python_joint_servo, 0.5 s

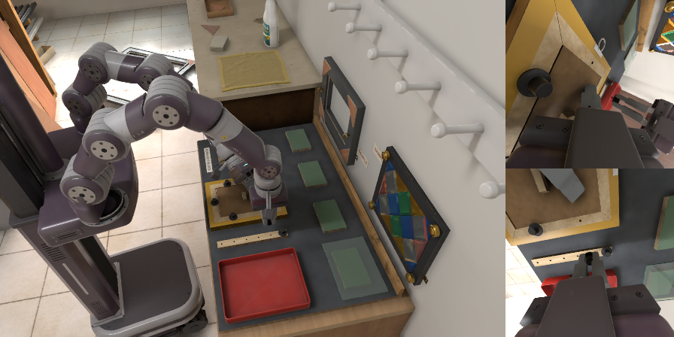R joints 17 36 15 89 0 40 -97, 476 -315 86, -1 0 -100, 99 -16 -1, 13. L joints -31 40 46 64 116 34 -56, 487 -202 47, 28 -76 -59, 20 -55 81, 0. Torso joints 632. Base. Camera 264 -912 923, 20 68 -71, 94 -33 -5
right.servo_j([0.293, 0.635, 0.258, 1.560, -0.003, 0.702, -1.698])
right.gripper.move(0.013)
left.servo_j([-0.545, 0.691, 0.802, 1.120, 2.025, 0.595, -0.973])
left.gripper.move(0.000)
torso.move(0.632)
base.move(0.000, 0.000, 0.000)

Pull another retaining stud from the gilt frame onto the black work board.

right.servo_j([0.334, 0.703, 0.274, 1.517, -0.013, 0.659, -1.731])
right.gripper.move(0.000)
left.servo_j([-0.551, 0.727, 0.787, 1.105, 2.010, 0.572, -0.954])
torso.move(0.631)
